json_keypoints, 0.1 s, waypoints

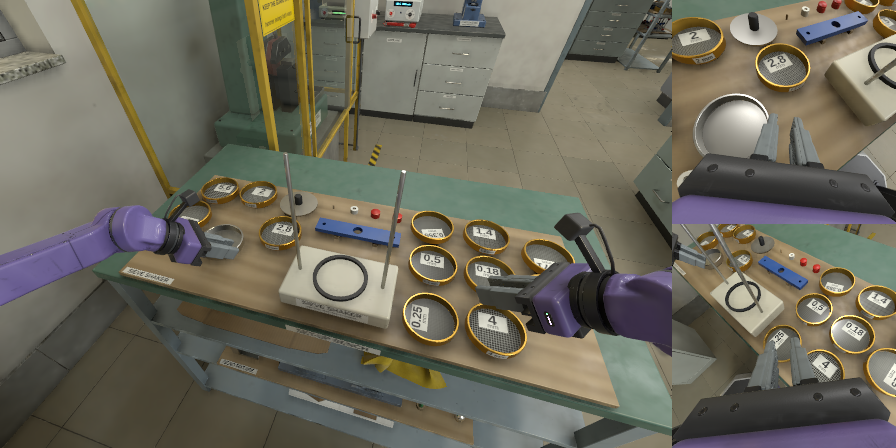R 434 -176 1039, 50 50 -71, 71 -71 0, 21. L 543 332 916, 51 -49 -71, -70 -71 0, 20. Base. Camera 131 14 1433, 71 12 -69, 17 -99 0
{"right": {"points": [374.1, -235.3, 1123.9, 419.9, -161.1, 1038.9, 448.6, -189.9, 1039.0]}, "left": {"points": [482.0, 391.4, 1000.5, 528.7, 317.8, 915.6, 556.8, 346.3, 915.8]}, "base": [0.0, 0.0, 0.000]}

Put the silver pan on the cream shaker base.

{"right": {"points": [373.7, -235.7, 1124.1, 419.2, -161.4, 1039.1, 447.9, -190.2, 1039.0]}, "left": {"points": [492.3, 400.1, 996.6, 538.5, 325.7, 912.1, 566.7, 354.0, 912.0]}}
